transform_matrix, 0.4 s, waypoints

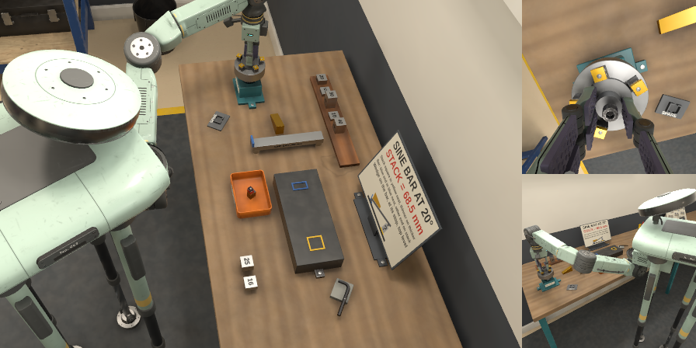R 765 250 155, 0 0 -100, -72 -70 0, 28. Base. Camera -78 -749 1329, 40 43 -81, 78 -62 6
matrix: 0.699 -0.715 0.001 0.765 -0.715 -0.699 0.001 0.250 0.000 -0.001 -1.000 0.155; gripper: 0.028
base: 0.000 0.000 0.000

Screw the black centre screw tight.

matrix: 0.699 -0.715 0.004 0.765 -0.715 -0.699 -0.001 0.249 0.004 -0.002 -1.000 0.158; gripper: 0.042
